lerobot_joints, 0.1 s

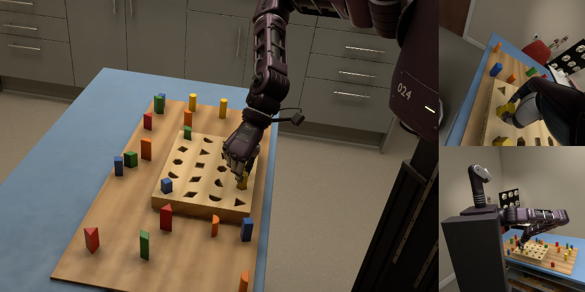R joints 59 76 -107 134 17 -38 55, 323 -189 75, -2 -1 -100, 82 57 -2, 8, tips 13 24 105, 13 51 105, 6 38 53, -8 35 48, -18 35 43. Torso joints 775. Base. Camera 676 475 675, -33 -75 -58, -93 35 8
{"j1.pos": 59.1, "j2.pos": 75.7, "j3.pos": -106.9, "j4.pos": 133.7, "j5.pos": 17.0, "j6.pos": -37.8, "j7.pos": 55.1, "grip.pos": 10, "thumb_x.pos": 12.6, "thumb_y.pos": 23.7, "thumb_z.pos": 104.5, "index_x.pos": 13.0, "index_y.pos": 50.9, "index_z.pos": 105.1, "middle_x.pos": 5.7, "middle_y.pos": 37.8, "middle_z.pos": 52.9, "ring_x.pos": -8.2, "ring_y.pos": 35.4, "ring_z.pos": 47.5, "little_x.pos": -18.3, "little_y.pos": 35.2, "little_z.pos": 43.0, "t1.pos": 775.3, "forward.pos": 0.0, "left.pos": 0.0, "turn_left.pos": 0.0}

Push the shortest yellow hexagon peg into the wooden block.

{"j1.pos": 58.0, "j2.pos": 75.0, "j3.pos": -106.7, "j4.pos": 132.7, "j5.pos": 15.4, "j6.pos": -37.4, "j7.pos": 56.1, "grip.pos": 0, "thumb_x.pos": 13.6, "thumb_y.pos": 35.2, "thumb_z.pos": 101.3, "index_x.pos": 14.9, "index_y.pos": 39.9, "index_z.pos": 101.5, "middle_x.pos": 5.7, "middle_y.pos": 37.3, "middle_z.pos": 53.6, "ring_x.pos": -8.3, "ring_y.pos": 35.5, "ring_z.pos": 47.3, "little_x.pos": -18.1, "little_y.pos": 35.2, "little_z.pos": 43.1, "t1.pos": 775.3, "forward.pos": 0.0, "left.pos": 0.0, "turn_left.pos": 0.0}
